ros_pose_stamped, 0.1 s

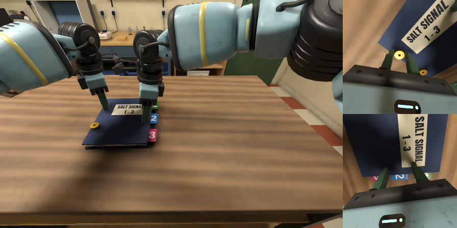R 598 4 41, 2 21 -98, 100 -4 1, 60. L 666 140 46, 0 1 -100, -95 -32 -1, 33. Base. Head -11 41. Camera 237 -16 339, 74 -14 -66, -19 -98 0
right_pose: {position: {x: 0.5980, y: 0.0039, z: 0.0408}, orientation: {x: -0.715, y: -0.690, z: -0.081, w: 0.071}}
right_gripper: {position: 0.0597}
left_pose: {position: {x: 0.6664, y: 0.1395, z: 0.0460}, orientation: {x: -0.811, y: 0.585, z: 0.001, w: 0.004}}
left_gripper: {position: 0.0327}
base: {forward: 0.0000, left: 0.0000, turn_left: 0.000}
head: {pan: -0.191, tilt: 0.716}

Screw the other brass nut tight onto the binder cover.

right_pose: {position: {x: 0.5986, y: 0.0040, z: 0.0391}, orientation: {x: -0.715, y: -0.691, z: -0.082, w: 0.070}}
left_pose: {position: {x: 0.6675, y: 0.1394, z: 0.0450}, orientation: {x: -0.922, y: 0.388, z: 0.002, w: 0.004}}
base: {forward: 0.0000, left: 0.0001, turn_left: 0.000}
